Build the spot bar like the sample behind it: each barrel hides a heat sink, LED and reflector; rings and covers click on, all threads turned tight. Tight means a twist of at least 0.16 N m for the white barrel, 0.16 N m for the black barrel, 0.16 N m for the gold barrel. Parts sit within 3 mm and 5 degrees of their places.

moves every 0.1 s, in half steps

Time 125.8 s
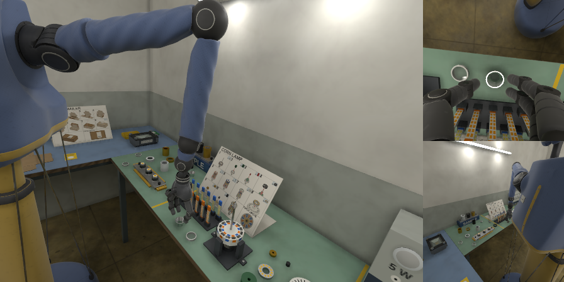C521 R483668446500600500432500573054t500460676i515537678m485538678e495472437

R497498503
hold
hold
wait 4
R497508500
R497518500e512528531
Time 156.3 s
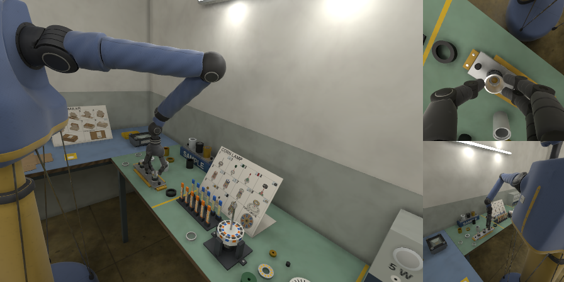C521 R434663529500600500406500533036t500471677i515529678m485528678e501506477

R497506500
R499502498
hold
hold
Rt500503499m500498499
Rt500501500i500499500m500499500
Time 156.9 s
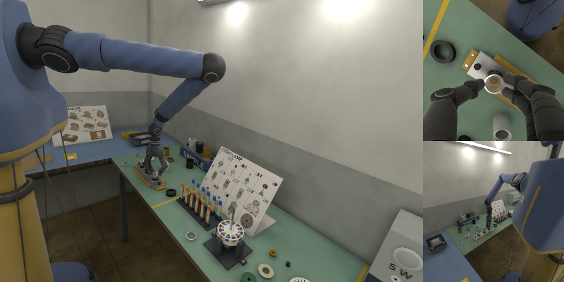C521 R434664529500600500406500533036t500470677i515529678m485528678e501507477

Rt500499500i500501500m500501500
Rt500498500i500502500m500502500
Rt500497500i500504500m500504500
Rt500496500i500505500m500505500
Rt500495500
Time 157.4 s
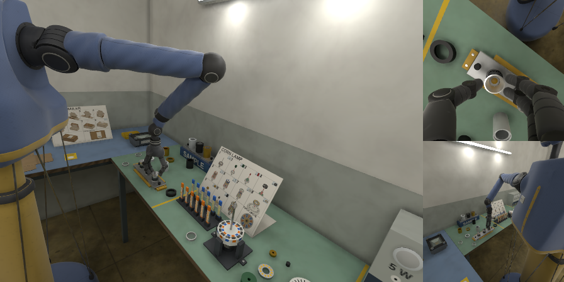C521 R434664529500600500406500533045t500466677i515534678m485533678e501507477

Ri500502500
hold
Rm500501500
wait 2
R498478501500498500500
R498462507500494500500t500496500i500504500m500504500
R501456527500484500500t500493500i500508500m500508500
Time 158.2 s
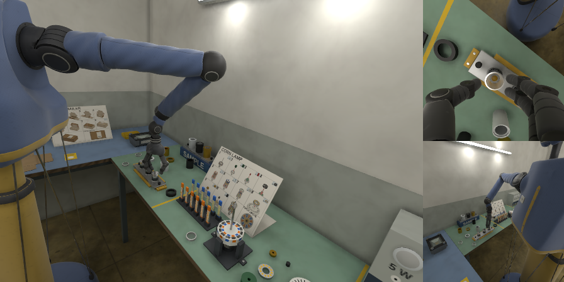C521 R434660530500600500405500531051t500462677i515536678m485536678e501505476

R505462545500472500500i500507500m500507500
R507470556500466500500
R507480559500464500500
R507488559499464498500t500499500
R507492559499466498500
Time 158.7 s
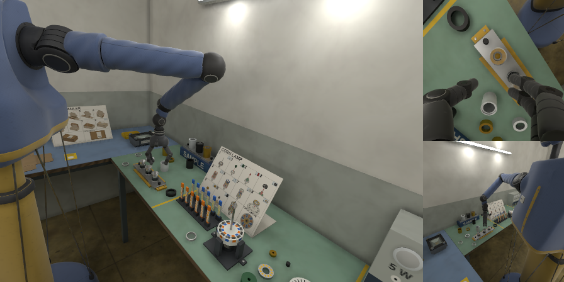C521 R436653545500600500400500501063t500457677i515542678m485542678e501507480

R508498558500466500500
R505504557500466500500
R507506559502466499500
R507508559502464499500e492524538
R509510555500466500500e492520538
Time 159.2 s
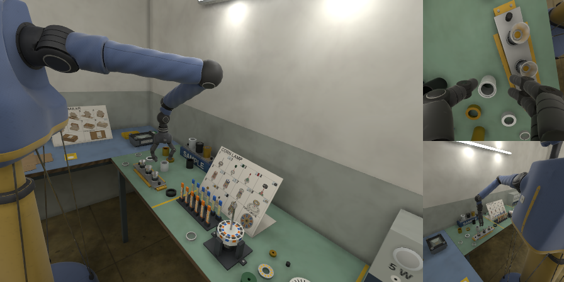C521 R439655561500600500405500468064t500456677i515542678m485542678e499514488

R506512549500470500500e491520536
R503514536502478499500
R500514523502486499500
R500514510502492499500
R498510501
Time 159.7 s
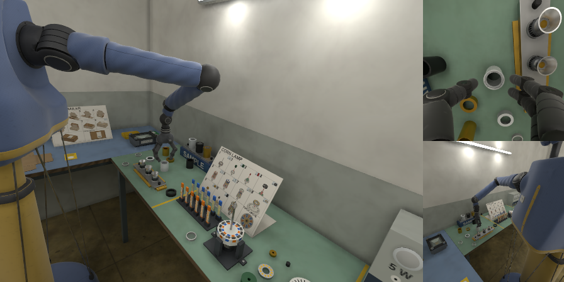C521 R440660570500600500413500451064t500456677i515542678m485542678e497519495

R499504498
hold
hold
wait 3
R497508500
R497520500
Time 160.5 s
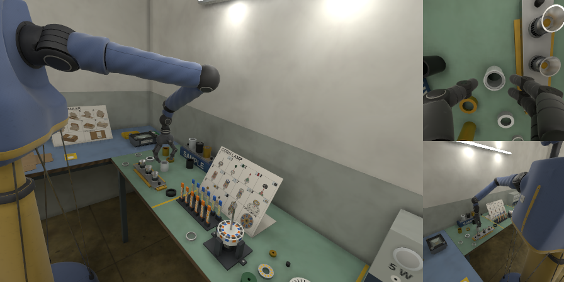C521 R440661571500600500413500451064t500456677i515542678m485542678e497519496

R496526498
R496524498
R497518497
R499510498
R499504498
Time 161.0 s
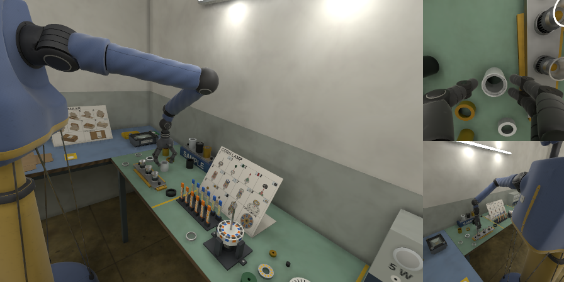C521 R440668571500600500413500451064t500456677i515542678m485542678e496522498

hold
hold
R497496497
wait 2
Rt500504500i500496500m500496500
Rt500505500i500495500m500495500
Rt500505500i500495500m500495500
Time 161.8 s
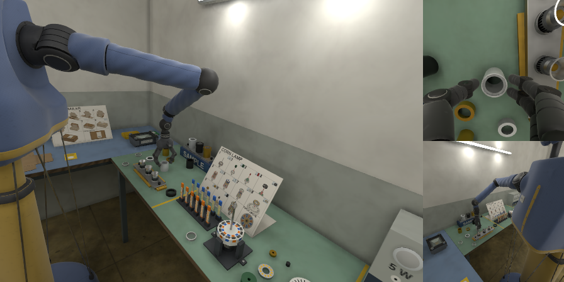C521 R440668571500600500413500451057t500460677i515539678m485539678e496522498

Rt500505500i500495500m500495500
Rt500505500i500495500m500495500
Rt500506500i500495500m500495500
Rt500506500i500495500m500495500
Rt500501500i500499500m500499500
Rt500508498i500494499m500494499
Rt500515495i500488497m500489497
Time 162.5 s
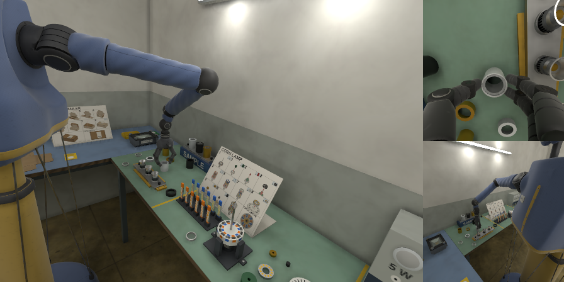C521 R440668571500600500413500451046t500465677i515534679m485534678e496522498

Rt500521493i500484495m500484495
Rm500485496
Rt500520494i500483496m500484496
hold
hold
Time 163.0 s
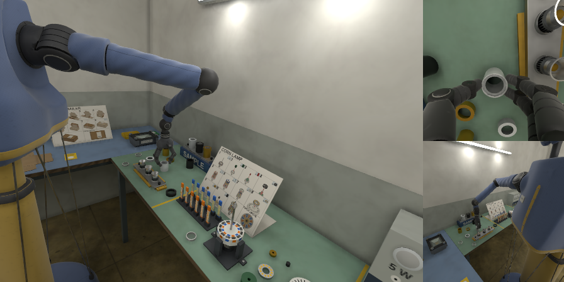C521 R440668571500600500413500451043t500467676i515533678m485532678e496522498

R495476497500498500500
R487456497500494500500
R469436497500484500500
R449426495500474500500
R440426492499466498500
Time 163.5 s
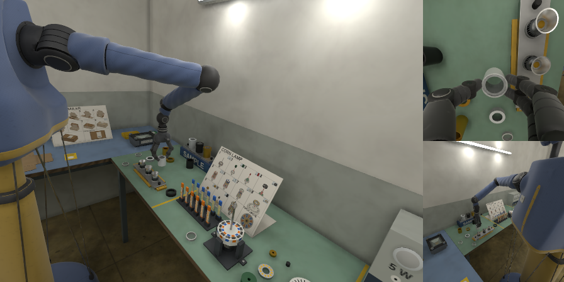C521 R434656570500600501419500441043t500467676i515533678m485532678e497519496

R437432492499462498500
R435446493498462501500
R435460493498462501500
R434474492500462500500
R434484492499464498500e489514540
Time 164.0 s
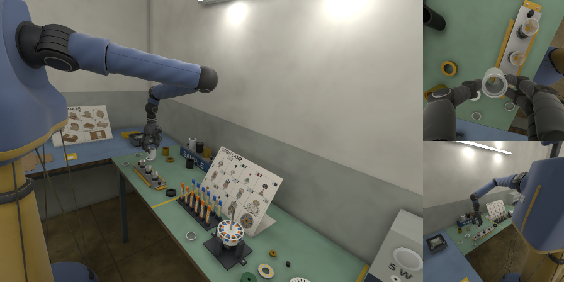C521 R417643568500600501445500417043t500467676i515533678m485532678e495521502

R434494492499464498500
R435500493500462500500
R437508492498464501500
R440510492498466501500
R452512492500474500500
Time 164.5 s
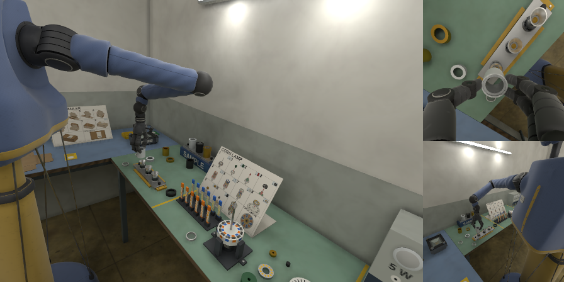C521 R400645566500600500476500403043t500467676i515533678m485532678e490528515

R467514494500482500500
R482514497500490500500
R493510498
R497504497
hold
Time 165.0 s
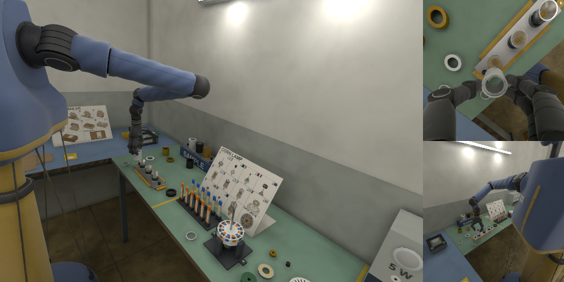C521 R396648566500600500484500401043t500467676i515533678m485532678e488532518

hold
hold
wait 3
R512498496
R526498494
R532498492
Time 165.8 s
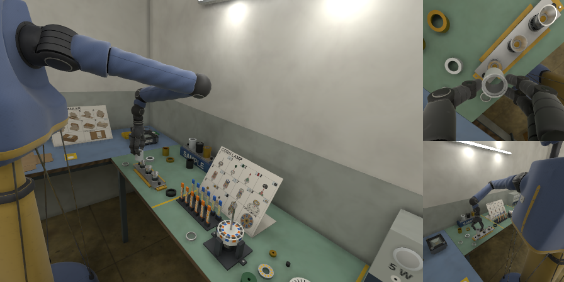C521 R400648565500600500484500401043t500467676i515533678m485532678e489530516

R532500492
R523504494
R513508497
R505516496
R500524497
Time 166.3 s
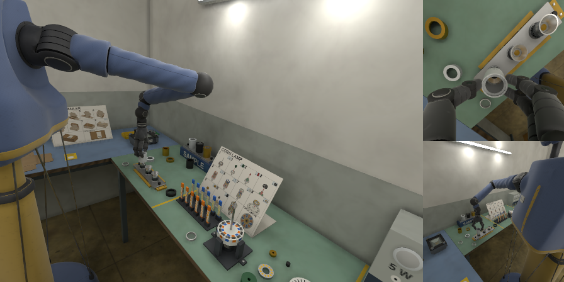C521 R405652564500600500484500401043t500467676i515533678m485532678e491529511

R499532498
R499534498
R499530498
R499526498
R497518497
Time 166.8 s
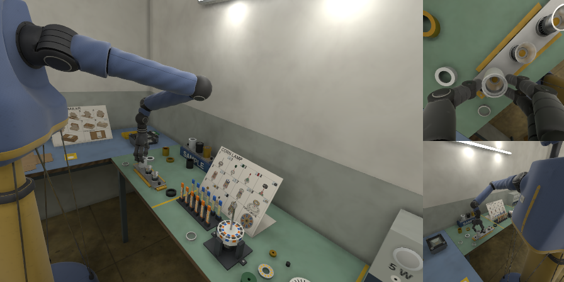C521 R405661565500600500484500401043t500467676i515533678m485532678e490532512

R497510497
R499504498
hold
hold
R499500498500524500500
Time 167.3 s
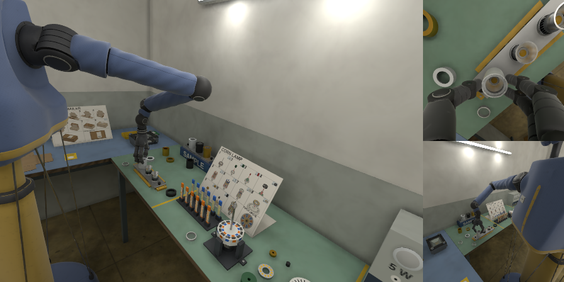C521 R405662564500600500482500402043t500467676i515533678m485532678e490533512

R499500498502552499500
R499500498502576499500e502496499
R500500497500590500500
R500500497501596502500
R499500496502596499500
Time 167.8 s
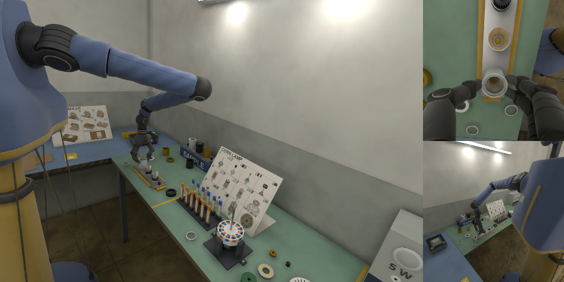C521 R405662564500600500419500441043t500467676i515533678m485532678e490533512

R499500496502598499500
R497502497502598499500
R497502497500598500500
R497500497500598500500e502496499
R497502497502596499500
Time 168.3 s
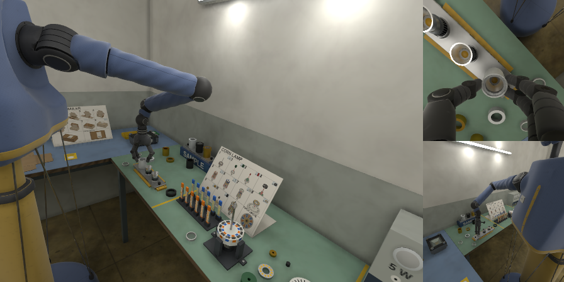C521 R405662564500600500404500527043t500467676i515533678m485532678e490534511

R496502495502596499500
R496502495500598500500
R495502497500598500500
R495502497500598500500
R495502497500598500500
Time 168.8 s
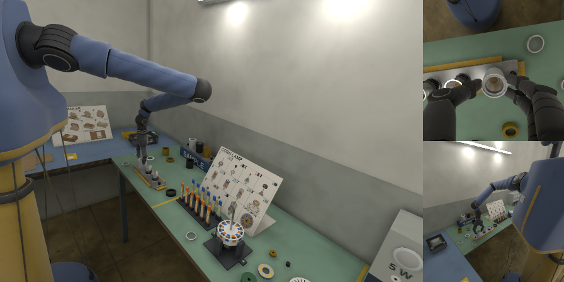C521 R405662563500600500461500592043t500467676i515533678m485532678e490535510

R496502498502596499500e500500500
R496502498502596499500
R494502499500584500500
R494502499500568500500
R496502498500540500500
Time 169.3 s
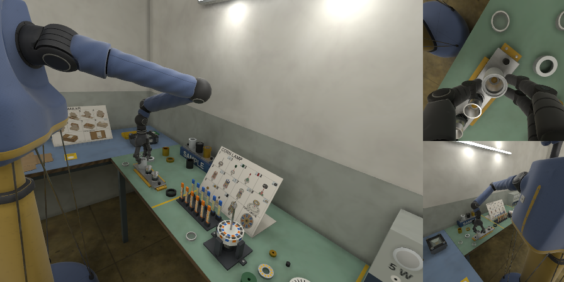C521 R405662563500600500534500594043t500467676i515533678m485532678e490536511

hold
R496502498500504500500
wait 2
Rt500516496i500487497m500488497
Rt500506499i500495499m500495499
Rt500499500i500501500m500501500
Rt500498500i500502500m500502500
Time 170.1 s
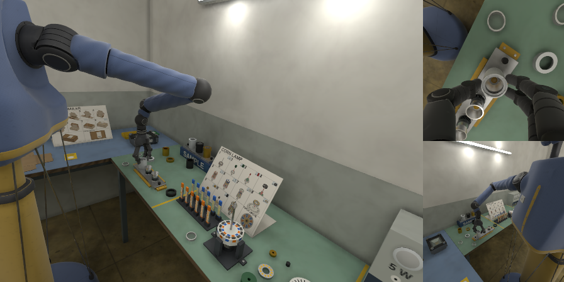C521 R405663563500600500537500593046t500465677i515534678m485534678e490536511

Rt500497500i500503500m500503500
Rt500497500i500504500m500504500
Rt500497500
hold
R499496498500496500500
R500494497500478500500
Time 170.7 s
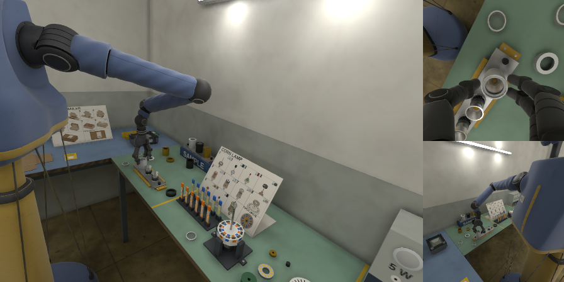C521 R404663563500600500536500593054t500461677i515538678m485538678e490536511

R500492497500454500500
R500494497500430500500
R500496497500412500500
R500498497500406500500e503490497
R499498498500404500500
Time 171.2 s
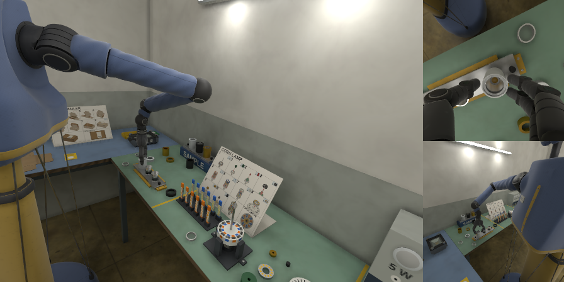C521 R405662563500600500470500595054t500461677i515538678m485538678e490535510

R500496500500404500500
R500496500499404498500
R500496500499404498500
R497498500500404500500e501492502
R499498498500404500500
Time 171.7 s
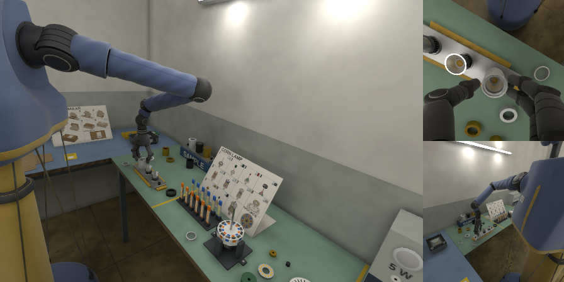C521 R405662564500600500407500535054t500461677i515538678m485538678e490534511

R499496498500404500500
R499496498500404500500
R497498500500404500500
R497498500500404500500
R497498500500404500500e500492503
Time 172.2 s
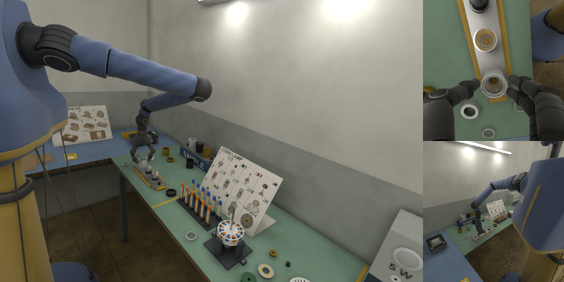C521 R405662564500600500414500448054t500461677i515538678m485538678e490534511

R497498500499402498500
R497496500500402500500
R496496498500404500500
R497496497500404500500
R496498498500404500500
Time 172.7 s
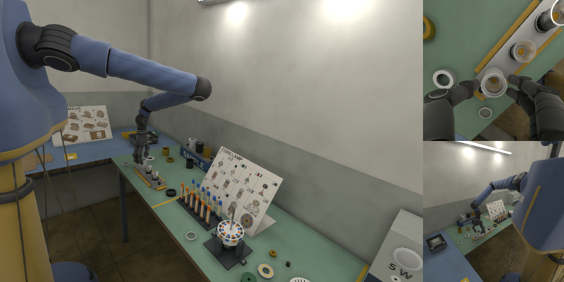C521 R405662564500600500488500401054t500461677i515538678m485538678e490533512

R497498500500404500500
R496498498500404500500e501492502
R497496497500404500500
R497496497500404500500
R497498497500404500500
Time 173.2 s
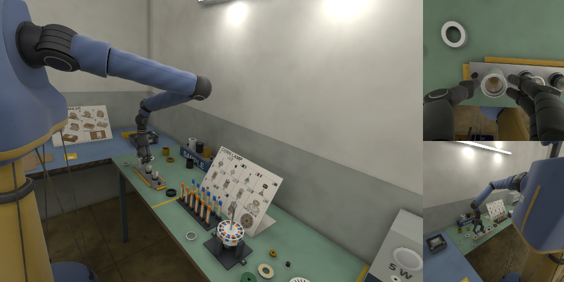C521 R405662564500600500571500430054t500461677i515538678m485538678e490532513

R497498497500404500500
R497498497500404500500
R497496497500412500500e501490502
R497496497500428500500
R496496498500452500500t500505500i500495500m500495500
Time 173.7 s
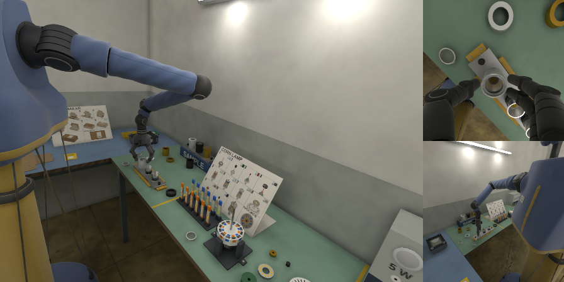C521 R405662564500600500600500504054t500461677i515538678m485538678e490531514

R497498497500478500500
Rt500505500i500495500m500495500
Rt500501500i500495500m500495500
Rt500504499i500497499m500498499
Rt500513497i500491498m500492498
Rt500521494i500486496m500486496
Rt500522493i500484496m500484496
Rt500522493i500482496m500483496
Ri500482495
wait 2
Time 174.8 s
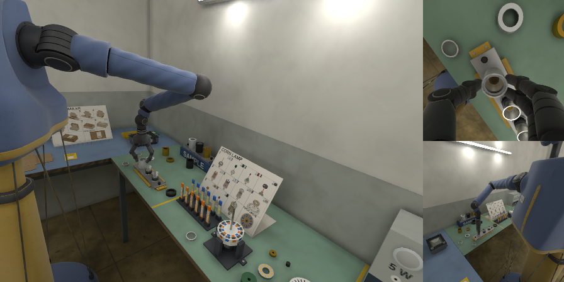C521 R404662564500600500599500514043t500467676i515533678m485532678e490531514

R497496500500524500500
R497496500502552499500
R497496500502574499500
R499496498500588500500
R500498500501594502500
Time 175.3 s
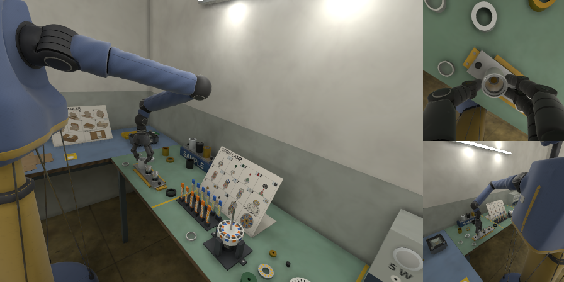C521 R404662564500600500593500464043t500467676i515533678m485532678e490532513

R500498500502596499500
R500496500502598499500
R499498498500596500500e503494497
R499498498500596500500
R500498497502596499500
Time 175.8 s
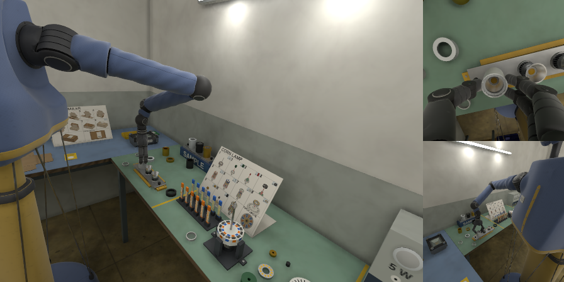C521 R405663564500600500529500404043t500467676i515533678m485532678e490533513

R500498497502596499500
R500498497500596500500
R500498497500596500500
R499498496502596499500
R499498496502596499500
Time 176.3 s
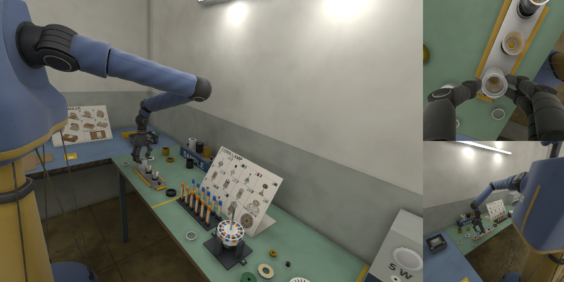C521 R405663564500600500443500418043t500467676i515532678m485532678e490534512

R499498496502596499500e503494497
R499498496500596500500
R498498494500596500500
R498498494502598499500
R498498494502596499500
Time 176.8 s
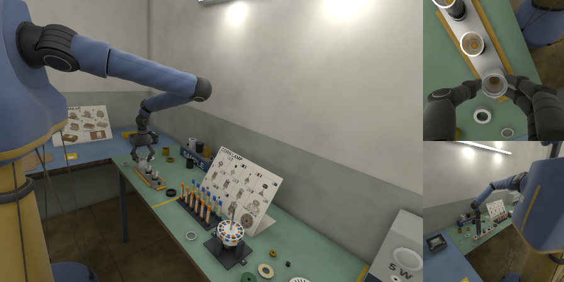C521 R405663564500600500400500495043t500467676i515532678m485532678e490534511

R498500494500596500500
R498500494500596500500
R496500495500596500500
R496500495500596500500e502498499
R496500495500596500500
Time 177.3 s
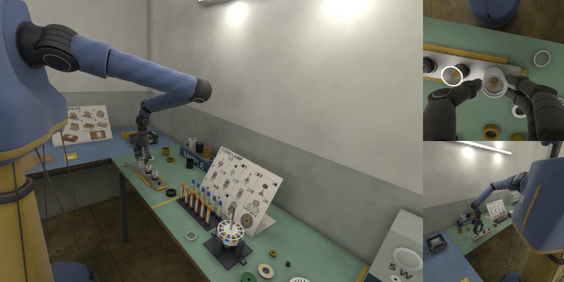C521 R405663564500600500434500575043t500467676i515532678m485532678e490534510

R495500497500596500500
R495500497500596500500
R495500497500596500500
R495500497500588500500
R495500497500572500500
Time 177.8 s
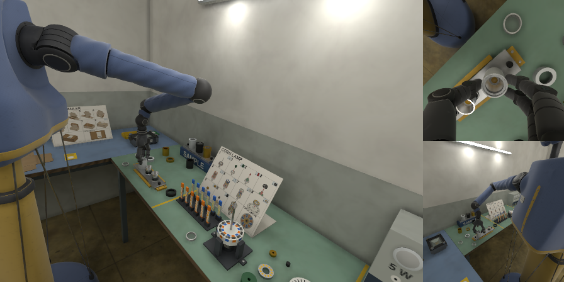C521 R405663563500600500516500599043t500467676i515533678m485532678e490536510

R496500498500546500500e502496499
hold
R496500498500504500500
hold
hold
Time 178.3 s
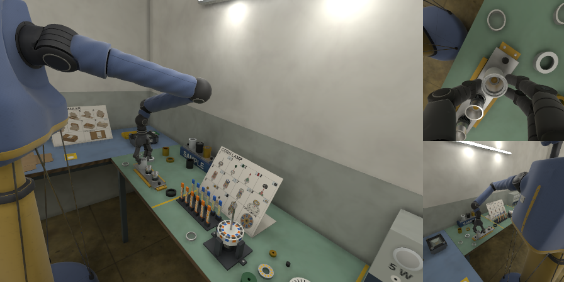C521 R405663563500600500536500593045t500466676i515533678m485533678e490535510

Rt500515495i500488497m500488497
Rt500505499i500496499m500497499
Rt500499500i500501500m500501500
Rt500498500i500502500m500502500
Rt500497500i500503500m500503500
Rt500496500i500503500m500503500
Ri500503500m500503500
Ri500501500
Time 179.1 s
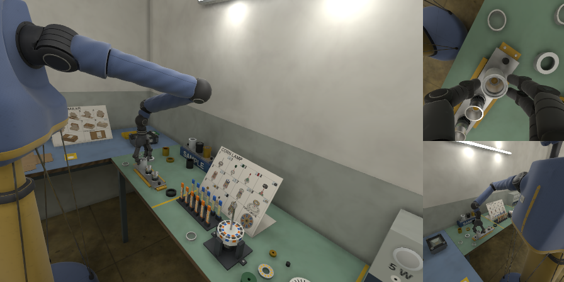C521 R405663563500600500536500593053t500462676i515537678m485537678e490536510

R497496497500494500500t500499500i500501500
R499494498500472500500
R499492498500448500500
R500492497500426500500
R500496497500412500500
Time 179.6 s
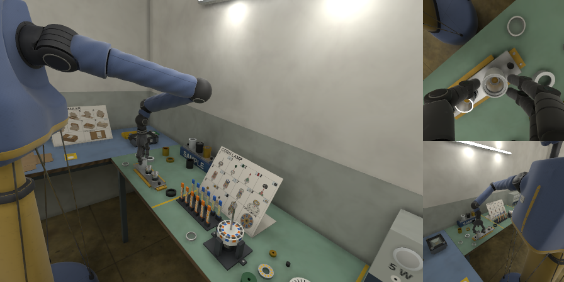C521 R405662563500600500492500600054t500461676i515538678m485538678e490535510

R499498498500406500500
R500498500499404498500e503492503
R500496500500404497500
R500496500500404500500
R499498498500404500500
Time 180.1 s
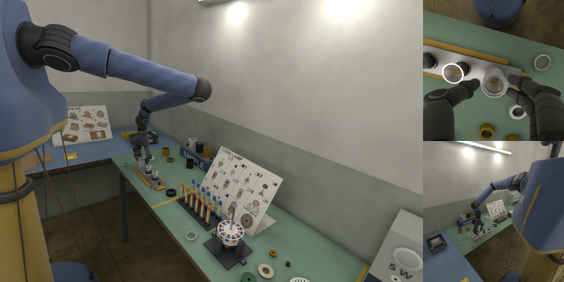C521 R405663564500600500417500556054t500461676i515538678m485538678e490534511

R499498498500404500500
R499496498500404500500
R499496498500404500500e502492499
R497498500499404498500
R498498501499404498500
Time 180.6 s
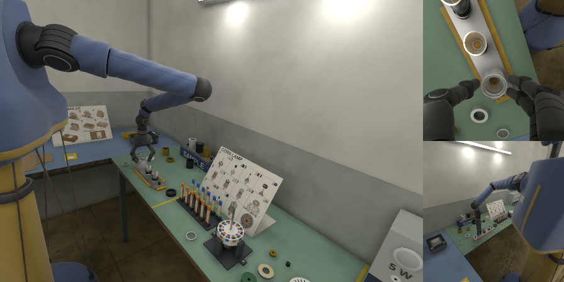C521 R405663564500600500405500469054t500461676i515538678m485538678e490534511

R497498500500404500500
R497496500500404500500
R497496497500404500500e501490502
R497496500500404500500
R497496500500404500500
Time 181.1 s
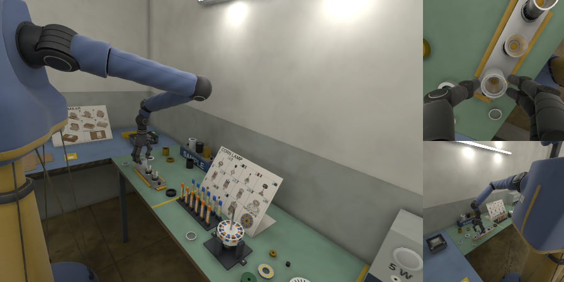C521 R405662564500600500465500406054t500461676i515538678m485538678e490533512

R496498498500404500500
R496498498500404500500
R496498498500404500500
R497496497500404500500
R497496497500404500500e500494500
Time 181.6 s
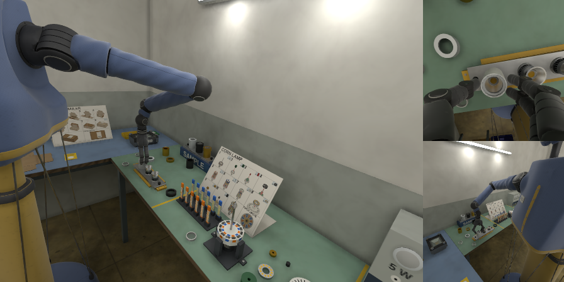C521 R405663564500600500552500415054t500461676i515538678m485538678e490533512

R497496497500404500500
R496498498500404500500
R496498495500404500500
R497498497500404500500e502494499
R497498497500416500500
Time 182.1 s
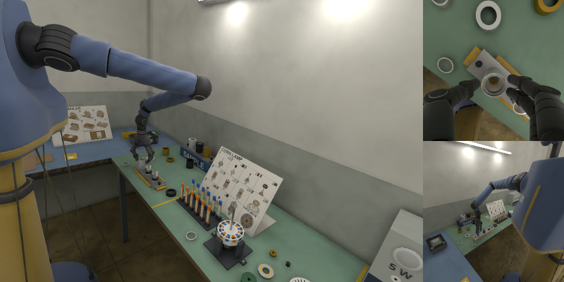C521 R405663564500600500599500487054t500461676i515538678m485538678e490532513

R497496497500432500500t500501500i500499500m500499500
R497496497500458500500t500505500i500495500m500496500
R499496498500484500500
Rt500505500i500495500m500496500
Rt500499500i500500501m500496500
Rt500499500i500501500m500496500
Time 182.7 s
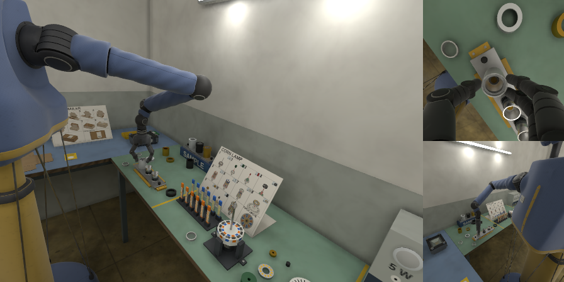C521 R405662564500600500599500513045t500466677i515533678m485533678e490532513

Rt500502500i500498500m500499500
Rt500512498i500491498m500493499
Rt500519494i500485496m500487496
Rt500522493i500483495m500483495
hold
Rt500522493i500482495
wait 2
R499498498502524499500
R499498498502550499500
R499498498500572500500
